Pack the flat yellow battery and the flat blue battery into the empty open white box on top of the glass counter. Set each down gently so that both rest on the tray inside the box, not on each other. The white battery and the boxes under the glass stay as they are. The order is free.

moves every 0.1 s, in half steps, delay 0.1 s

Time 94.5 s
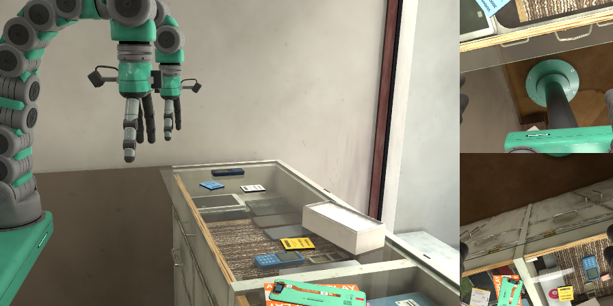C514 R458541440500600500500500600126t500425646i512574647m488574647e395464438 L461553540500600500500500400126t500575645i512426647m488426647e399471542

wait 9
R501502503 L497500501
R504506518t500506500i500494500m500494500 L484500514
R509512539500502500500t500512500i500489500m500489500 L471500528
R515520563500508500500t500511500i500489500m500489500 L453500541
R520526580500516500500t500509499i500490499m500490499 L440498553
R522528591501520498500t500507500i500489500m500489500 L431498562
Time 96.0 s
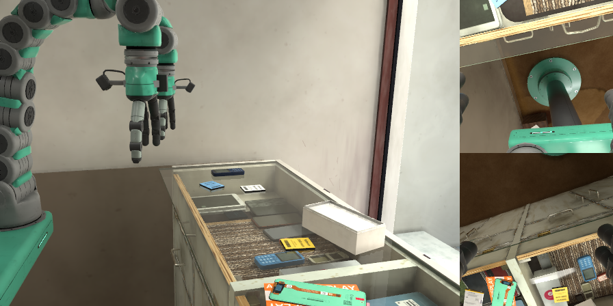C514 R460544448500600500503500600111t500435646i512563647m488563647e398465444 L454553545501600500500500400126t500575645i512426647m488426647e392470546

R522528597501522498500t500506500i500489500m500489500 L425498566
R521530601503524499500t500506500i500488500m500488500 L431498562
R522532599503524499500t500506500i500489498m500489498 L440500553
R523532600503522499500t500507499i500489493m500489493 L455498541
R525532601503524499500t500508500i500491493m500491493 L471500528
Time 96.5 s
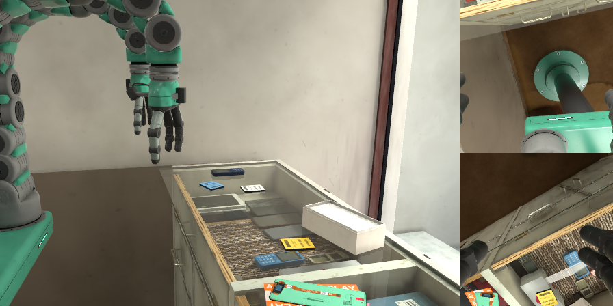C514 R466552474500600500524500597085t500445646i512547646m488547646e406470462 L436553562501600500500500400126t500575645i512426647m488426647e374467556

R523534602501524498500t500509498i500495493m500495493 L484500514
R523536600501524498500t500509495i500497496m500497496
R523534600503524499500t500509491
R525532601503524497500t500503499i500498498m500498498
R526536599503522497500t500502505i500496499m500496499
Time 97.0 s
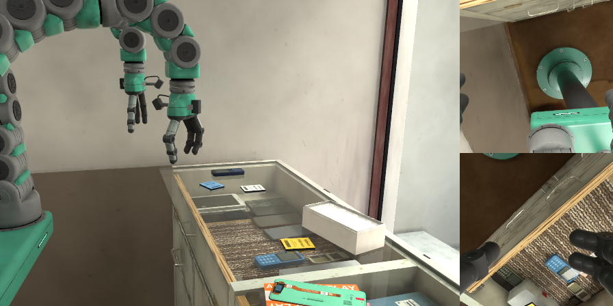C514 R473561502500600500545500589061t500459641i512537638m488537638e415479481 L432553565500600500500500400126t500575645i512426647m488426647e371467558

R524536598503522499500t500501499i500501500m500501500
R523536600503524499500t500503497i500501500m500501500
R524538598503524499500t500505496i500498500m500498500
R524540598503524499500t500500496i500501500m500501500
R525542596503524499500
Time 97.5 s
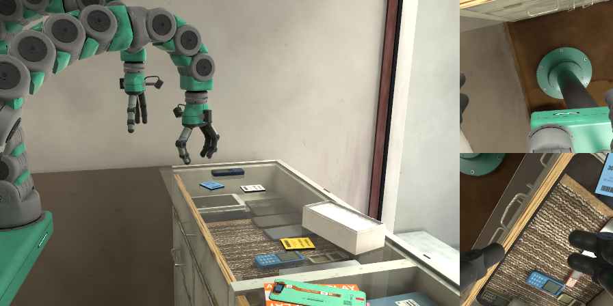C514 R480571530500600499563500577056t500463639i512535637m488535637e427491497 L432553565500600500500500400126t500575645i512426647m488426647e371467558

R525546594503524497500
R524544594505522498500
R521544584504518499500e542562547
R519546571503512499500
R513540552503506499500
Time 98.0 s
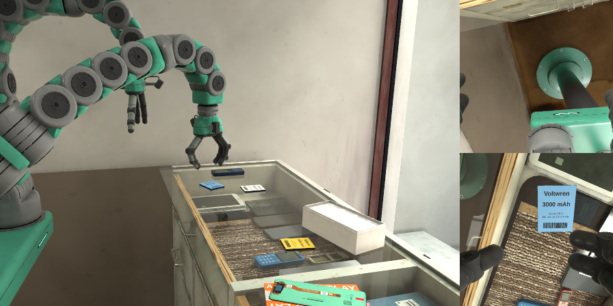C514 R486583556501600500578499563057t500462636i512536637m488536637e441509511 L432553565500600500500500400126t500575645i512426647m488426647e371467558

R510528531 L499500502
R506518513
L500500500
R502498501501500498500
hold
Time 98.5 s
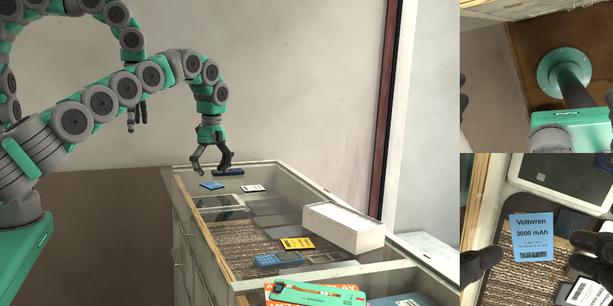C514 R488589564501600501580499560058t500462636i512536637m488536637e445518516 L431553566500600500500500400126t500575645i512426647m488426647e371467558

R501502498
R501516492
R502530488
R500538489
R499536496
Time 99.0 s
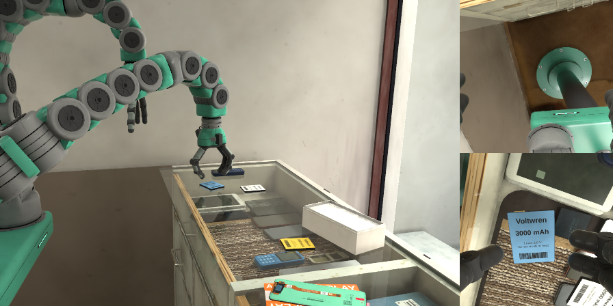C514 R488593562502600501580498560058t500462636i512536637m488536637e444517516 L432553566500600500500500400126t500575645i512426647m488426647e371467558

R500528500
R499520497
R498510499
R500508500
hold
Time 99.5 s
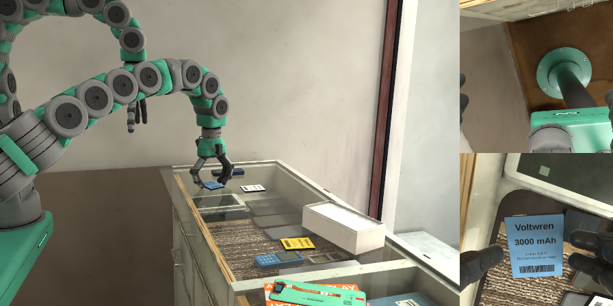C514 R488599562501600501580498560057t500462636i512536637m488536637e444519516 L432553566500600500500500400126t500575645i512426647m488426647e371467558

hold
R500510500t500502498i500498496m500498496
R500512500t500508495i500492494m500492494
Rt500512495i500488495m500488495
Rt500510497i500489497m500489497
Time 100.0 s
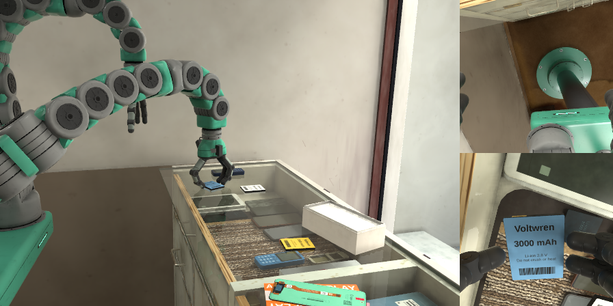C514 R488600562501600501580499560048t500467631i512531632m488531632e444519517 L432553566500600500500500400126t500575645i512426647m488426647e371467558

Rt500500502i500503500m500503500
Rt500498504i500502500m500502500
Rt500499503i500501500m500501500
Rt500500501i500498498m500498498
Rt500500499
Rt500501499
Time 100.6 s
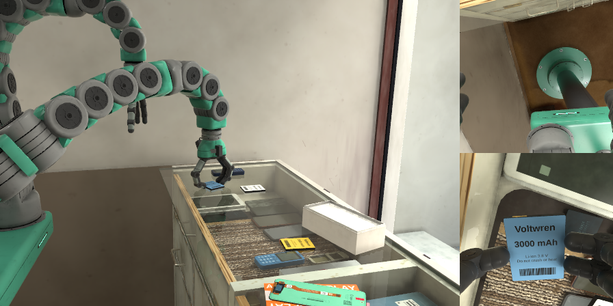C514 R488600562501600501580499560046t500468632i512531632m488531632e444519516 L431553566500600500500500400126t500575645i512426647m488426647e371467558

R499500502t500503497i500497499m500497499
R499498502m500498500
R502496501i500498500
R502492501t500503498i500496500m500496500
R500484500
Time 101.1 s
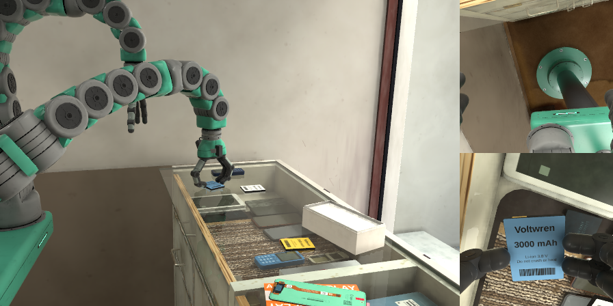C514 R488600562501600501580498560043t500469630i512529630m488529630e444519516 L432553566500600500500500400126t500575645i512426647m488426647e371467558

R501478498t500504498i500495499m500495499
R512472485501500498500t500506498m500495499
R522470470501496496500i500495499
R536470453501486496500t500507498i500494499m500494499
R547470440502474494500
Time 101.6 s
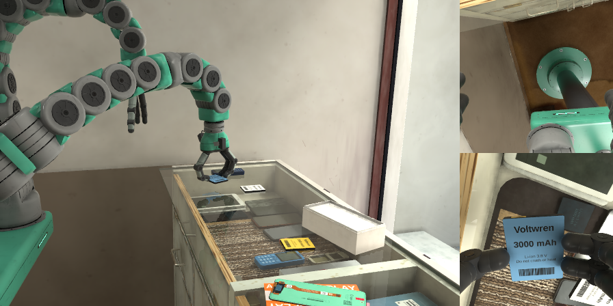C514 R491593557503600502578496563043t500469630i512528631m488528631e444515514 L431553566500600500500500400126t500575645i512426647m488426647e371467558

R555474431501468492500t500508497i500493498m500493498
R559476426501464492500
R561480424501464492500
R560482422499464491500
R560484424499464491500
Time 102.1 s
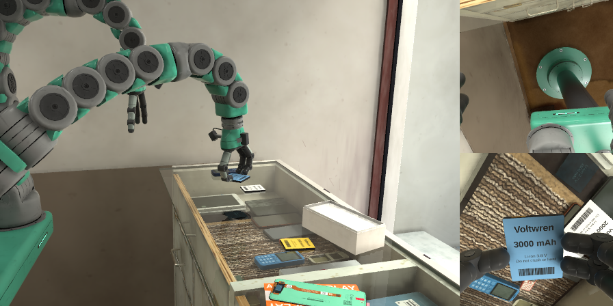C514 R507586538509599505554490584043t500469630i512528631m488528632e448510500 L431553566500600500500500400126t500575645i512426647m488426647e371467558

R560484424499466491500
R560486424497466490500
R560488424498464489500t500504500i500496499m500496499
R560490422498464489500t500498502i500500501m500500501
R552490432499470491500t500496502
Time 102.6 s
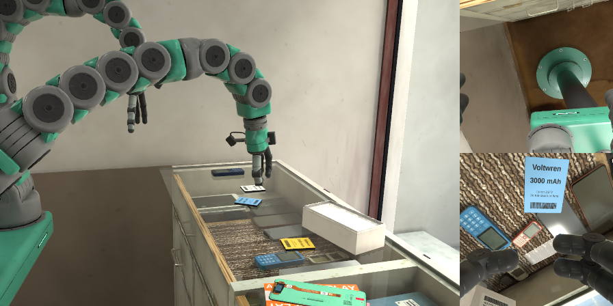C514 R524582516516598508521488597027t500477627i512521629m488521629e455508485 L431553566500600500500500400126t500575645i512426647m488426647e371467558

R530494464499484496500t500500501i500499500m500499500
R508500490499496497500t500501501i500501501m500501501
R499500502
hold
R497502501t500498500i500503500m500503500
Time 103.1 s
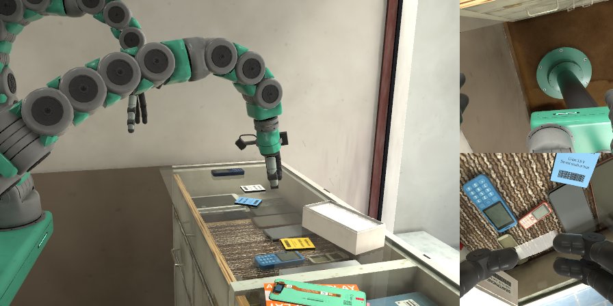C514 R530581509518598509511489599029t500476629i512522631m488522631e459508478 L431553566500600500500500400126t500575645i512426647m488426647e371467558

R489504513499504504500t500492500i500508500m500508500
R476504530498510510500t500488504i500514505m500514505
R465510545497516514500t500489506i500512506m500512506
R456518552496522516500
R455526554496522516500
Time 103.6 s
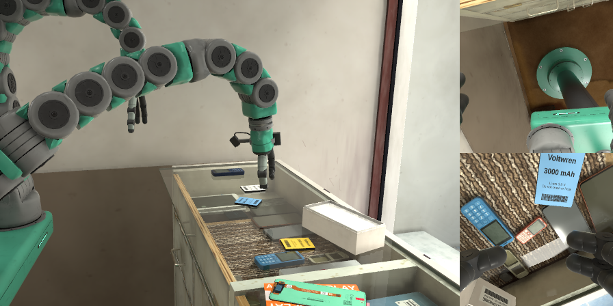C514 R523583517511599506521491597054t500464634i512535636m488535636e459510483 L432553566500600500500500400126t500575645i512426647m488426647e371467558

R459528549495520515500
R467524539495516513500
R480518527497510509500
R489512513
R497506503
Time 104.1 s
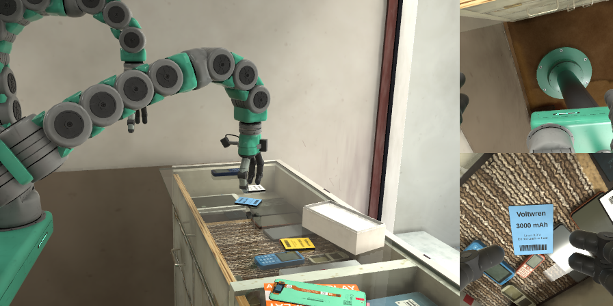C514 R514589527501600501535498594057t500463636i512536637m488536637e460516492 L432553566500600500500500400126t500575645i512426647m488426647e371467558

hold
hold
R499516496
R500532494
R500536494500502500500
R501530498
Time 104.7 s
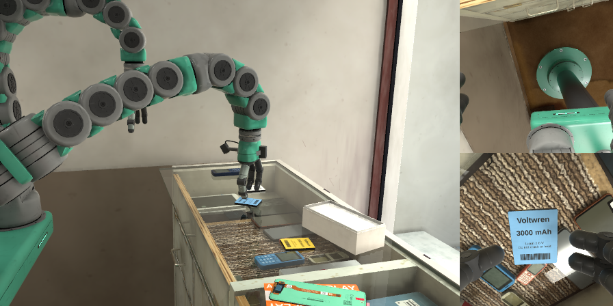C514 R514594526500600501535499594057t500463636i512536637m488536637e460517493 L432553566500600500500500400126t500575645i512426647m488426647e371467558

R500524500
R498518499
R498512499
R500506500
Rt500499501
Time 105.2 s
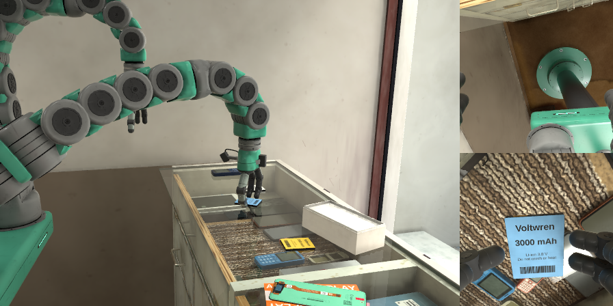C514 R514599526501600501536499593057t500463635i512536637m488536637e460519493 L431553566500600500500500400126t500575645i512426647m488426647e371467558

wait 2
R500508500t500504496i500494494m500495494
R500510500t500511495i500489494m500489494
R501510503t500511495i500489495m500489495
Rt500508498i500492498m500491498
Rt500497503i500502500m500502500
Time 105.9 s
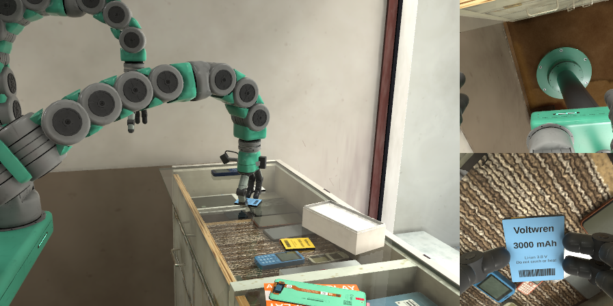C514 R514600526501600501536499593043t500469631i512529632m488529632e460519493 L431553566500600500500500400126t500575645i512426647m488426647e371467558

Rt500499503i500502500m500502500
hold
Rt500503498i500497498m500497498
Rt500503496i500496498m500496498
Rt500503497
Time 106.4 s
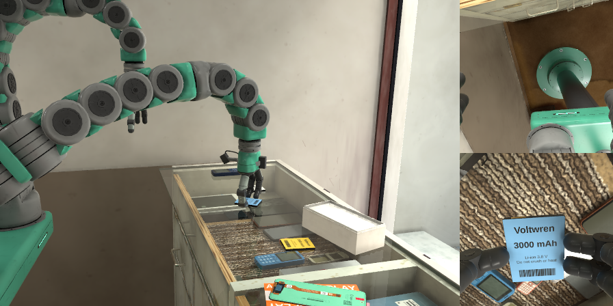C514 R514600526501600501536499593045t500468631i512530631m488530631e460519493 L432553566500600500500500400126t500575645i512426647m488426647e371467558

R500498500
R500496500
R500494500t500504499i500496500m500496500
R502492501
R502484501t500505499m500496500
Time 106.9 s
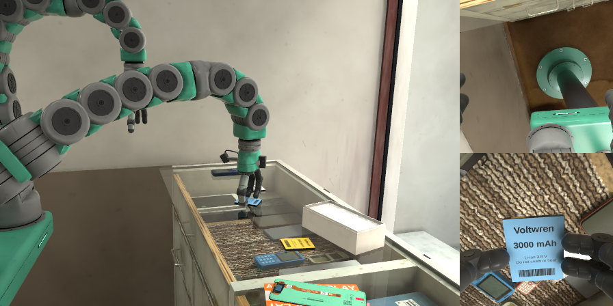C514 R514599526501600501536498593043t500469630i512528631m488529631e460519493 L432553566500600500500500400126t500575645i512426647m488426647e371467558

R501478498i500495499m500495499
R509472488501496498500t500506498i500494498m500494498
R520468473501492496500
R535466455503484492500t500508498i500493498m500493498
R546466442503476491500
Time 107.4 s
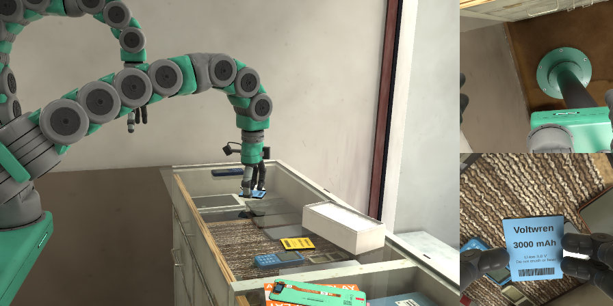C514 R517592522503600503532497595043t500469630i512528631m488528631e460516490 L432553566500600500500500400126t500575645i512426647m488426647e371467558

R555466431504470489500
R558470427502466488500
R561474426500466487500
R563476425501466485500
R564480423501466485500
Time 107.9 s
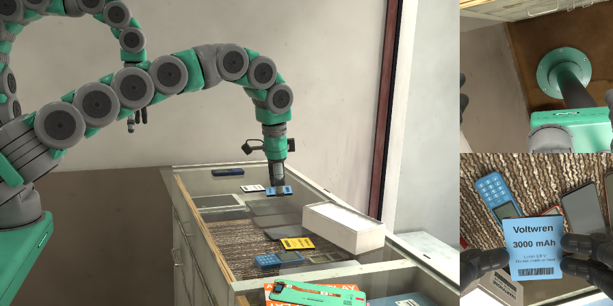C514 R533584503513599507501493600043t500468631i512528631m488528631e465514476 L432553566500600500500500400126t500575645i512426647m488426647e371467558

R562484422499468485500
R562488422499468485500
R565486421497466484500
R565490421497468484500
R564492423497468484500e535540438
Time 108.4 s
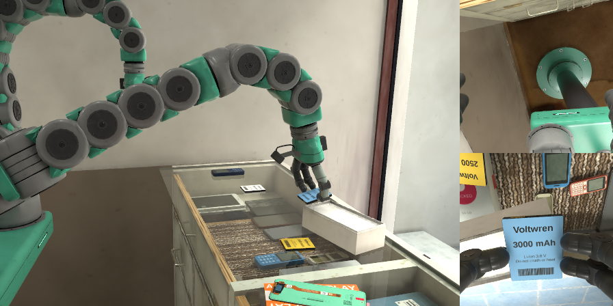C514 R551579481523597511469496595043t500468631i512528631m488528631e474518458 L432553566500600500500500400126t500575645i512426647m488426647e371467558

R559496432497472484500e529530455
R550500444498478487500e523524472
R538504454499488491500e516516485
R527504467500496494500e509508493
R514506484
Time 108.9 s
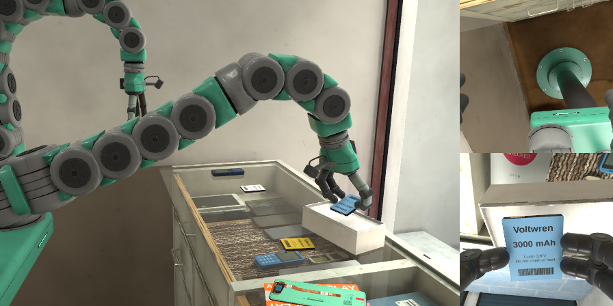C514 R564579465530594516450502587043t500468631i512528631m488528631e482529447 L432553565500600500500500400126t500575645i512426647m488426647e371467558

hold
hold
L500500500
hold
hold
R509510505501502498500
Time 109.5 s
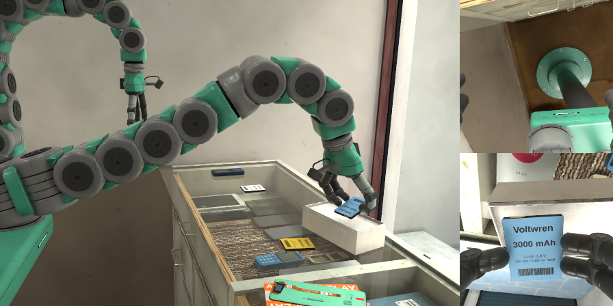C514 R566579464531594515450502587043t500468631i512528631m488528631e484531447 L432553566500600500500500400126t500575645i512426647m488426647e371467558

R514522509
R510526508500502500500
R503522503
R499514502
R500510500
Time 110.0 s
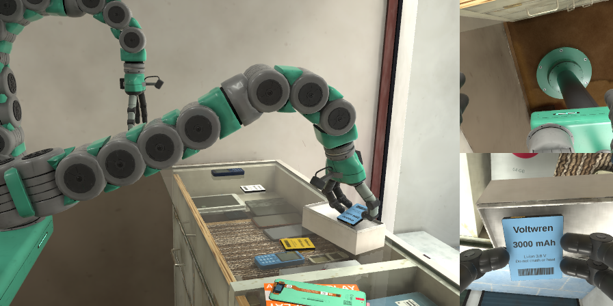C514 R568585465532594515452502588043t500468631i512528631m488528631e484532447 L432553565500600500500500400126t500575645i512426647m488426647e371467558

R500506500499500502500
R500506500
R502508501
R500508500
R500506500
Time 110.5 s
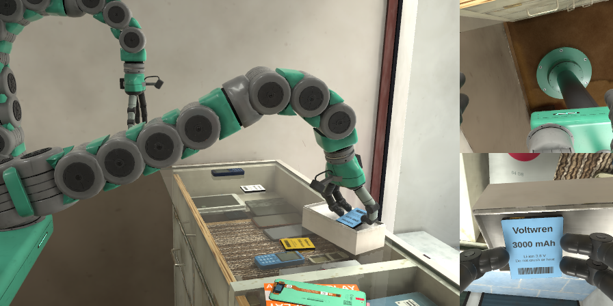C514 R568586465531594515452502588041t500469631i512528631m488525631e485533448 L432553565500600500500500400126t500575645i512426647m488426647e371467558

R500504500
R500506500
R500506500
R500506500
hold
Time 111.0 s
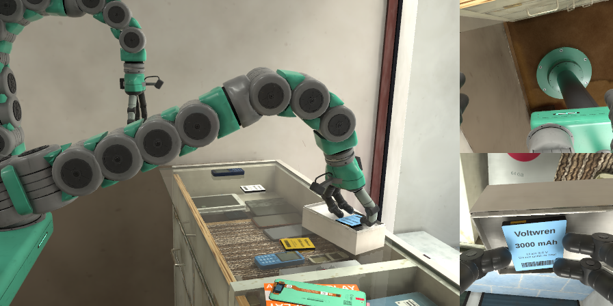C514 R568587465531594515452502588039t500470631i512529631m488522629e484532447 L432553566500600500500500400126t500575645i512426647m488426647e371467558

hold
Rt500503499i500495499
Rt500500499i500499500
Rt500499500i500501500m500501500
Rt500498500i500502500m500502500
Rt500497500i500503501m500503500
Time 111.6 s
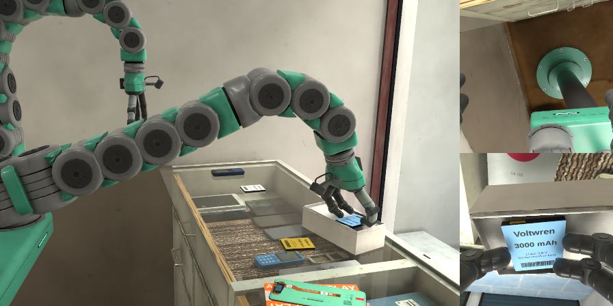C514 R568587465531594515452502588039t500469631i512529631m488522629e484532448 L432553566500600500500500400126t500575645i512426647m488426647e371467558

Rt500496500i500504502m500504500
Ri500505504m500508501
Rt500499500i500505504m500508501
R500498500i500505504m500506501
R499492502i500506504m500503501
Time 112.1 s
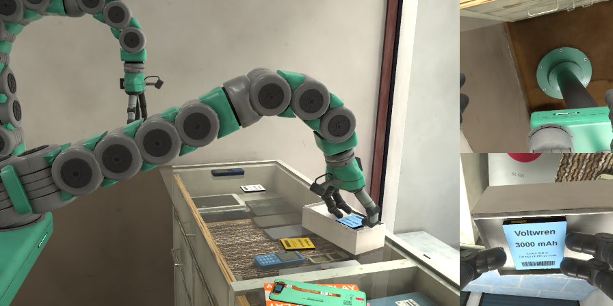C514 R568588465531594515452502588048t500466630i512532632m488529630e484532447 L432553565500600500500500400126t500575645i512426647m488426647e371467558

R496480501t500501500
R491466497i500503501
R477468492499504504500i500497497
R456486493500512513500i500495495
R441498493498518518500
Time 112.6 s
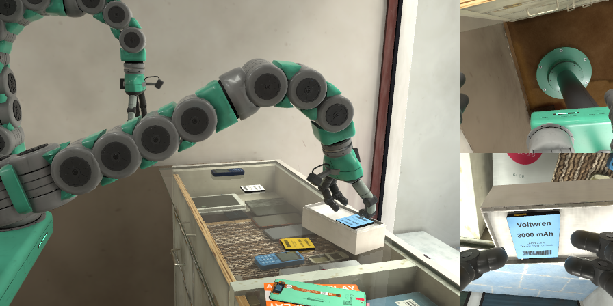C514 R565582464530594514453502588051t500467631i512537635m488532631e482528447 L432553566500600500500500400126t500575645i512426647m488426647e371467558

R435508491496524524500
R433514491497526526500
R432518493495526526500
R437520492494524523500
R446518495495522519500
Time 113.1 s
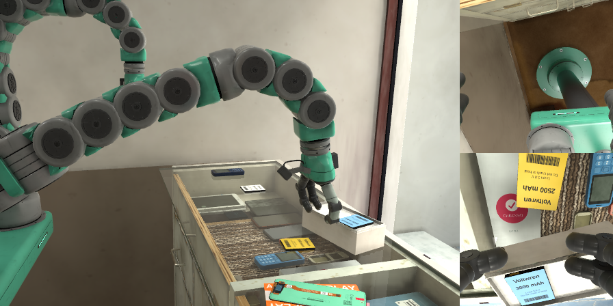C514 R547585462513599507473497596049t500467631i512532631m488532631e475516450 L432553565500600500500500400126t500575645i512426647m488426647e371467558

R457518495494518517500
R469518497495512515500
R480514497497506509500
hold
hold
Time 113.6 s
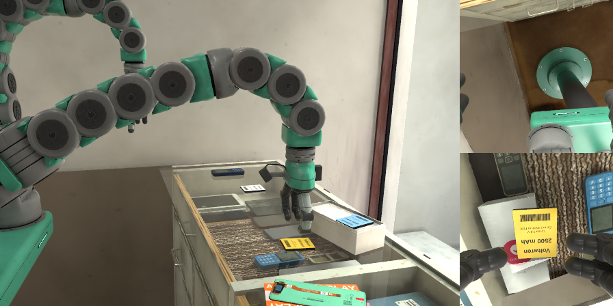C514 R536590460501600502488498599049t500467631i512532631m488532631e473514452 L432553566500600500500500400126t500575645i512426647m488426647e371467558

hold
R499502502499500502500
R501508503t500496505i500504506m500505506
R508522503
R508532501
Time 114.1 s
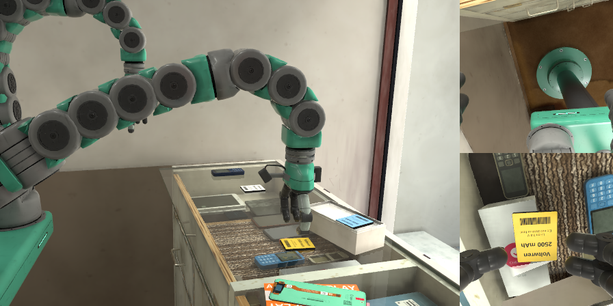C514 R535590460500600501488499599051t500466632i512533633m488533632e473515452 L432553566500600500500500400126t500575645i512426647m488426647e371467558

R506534502t500499501i500501501
R502528501
R500520500
R500514500t500499500
R500508500
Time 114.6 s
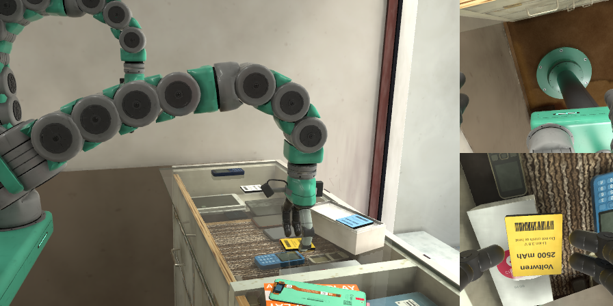C514 R537598461500600501488499599057t500463636i512537637m488537637e475519453 L432553565500600500500500400126t500575645i512426647m488426647e371467558

R500506500
Rt500499501
hold
Rt500499502
Rm500499500
R500506500t500504496i500494494m500494494
R500510500t500511495i500489494m500488494
R500512500t500511495i500489495m500489495
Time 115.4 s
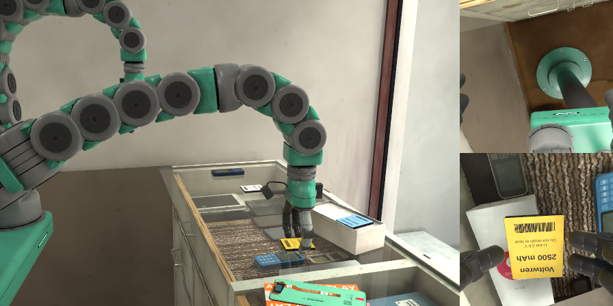C514 R537600461500600501488499599051t500465633i512533634m488533634e475519453 L432553566500600500500500400126t500575645i512426647m488426647e371467558

Rt500508498i500492498m500491498
Rt500496503i500502500m500502500
Rt500498503i500501500m500501500
hold
R500504500t500503497i500497498m500497498
Ri500496498
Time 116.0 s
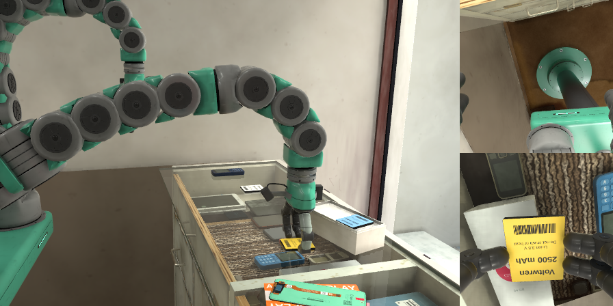C514 R537600461500600501488499599046t500468632i512530632m488530632e475520453 L431553566500600500500500400126t500575645i512426647m488426647e371467558

hold
R500500500i500498500
R500498500m500498500
R500496500
R500494500t500504499i500496499m500496500
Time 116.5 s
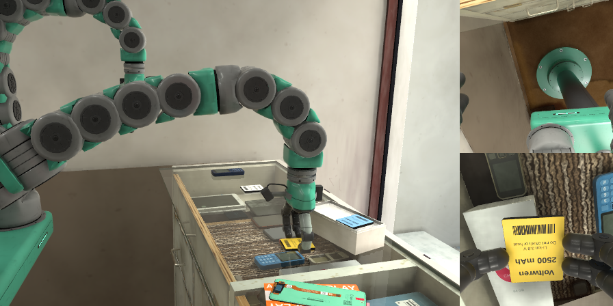C514 R537600461500600501488499599044t500468629i512529631m488529630e475520453 L432553565500600500500500400126t500575645i512426647m488426647e371467558

R500488500
R500480500t500504499i500496499
R502474501501498498500t500505499i500495499m500496499
R505468504502496494500t500506499m500495499
R510460512505490493500t500507498i500494498
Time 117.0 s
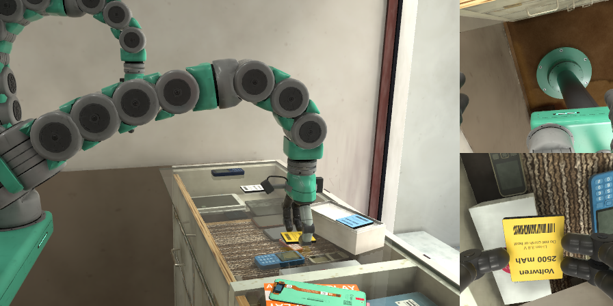C514 R537595461501600502487498599043t500469630i512528631m488528631e475518453 L432553566500600500500500400126t500575645i512426647m488426647e371467558

R518454519505482491500m500494498
R528452527505478487500
R538450537504476484500t500508497i500493498m500493498
R543456545504474482500
R548466549504474482500
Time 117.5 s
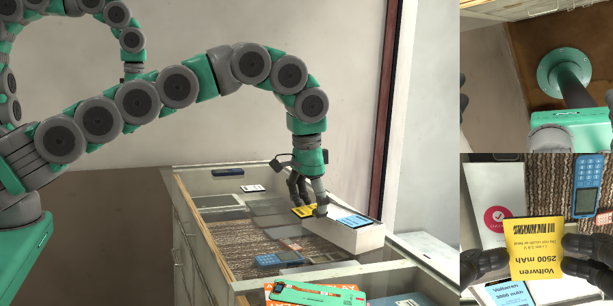C514 R545582469511599507468497595043t500469630i512528631m488528631e474516454 L432553566500600500500500400126t500575645i512426647m488426647e371467558

R545482546502476484500
R540494542502480484500
R531504532502486488500
R523514523503492492500
R515512516502496494500
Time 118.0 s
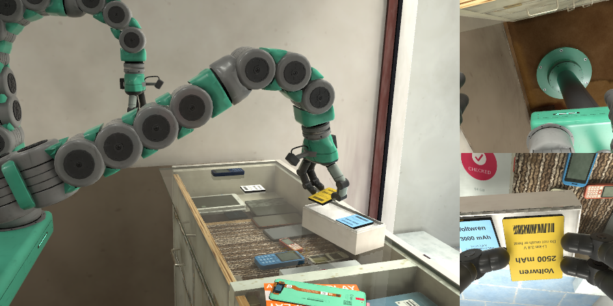C514 R555579480522597512451501587043t500469630i512528631m488528631e480526458 L432553566500600500500500400126t500575645i512426647m488426647e371467558

hold
hold
hold
hold
hold
